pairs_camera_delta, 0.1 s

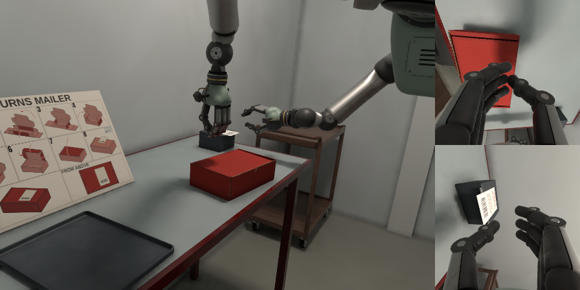R 124 -104 1326, -84 -3 55, -10 -98 -20, 25, tips 0 -22 145, 23 21 147, 0 21 147, -23 21 147. L -15 -39 1004, -9 95 31, -76 -26 59, 0, tips 0 9 145, 23 -3 146, 0 -6 147, -23 -3 146. Base. Camera 407, 6 -96 -28

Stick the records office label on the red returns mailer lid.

R: position x=-1 y=+5 z=+2 grip=-1 thumb thumb_x=+0 thumb_y=+0 thumb_z=+0 index index_x=+0 index_y=+0 index_z=+0 middle middle_x=+0 middle_y=+0 middle_z=+0 ring ring_x=+0 ring_y=+0 ring_z=+0 | L: thumb thumb_x=+0 thumb_y=-3 thumb_z=-1 index index_x=+0 index_y=+0 index_z=+0 middle middle_x=+0 middle_y=+3 middle_z=-1 ring ring_x=+0 ring_y=+0 ring_z=+0 | base forward=+0 left=+0 turn_left=+0.0
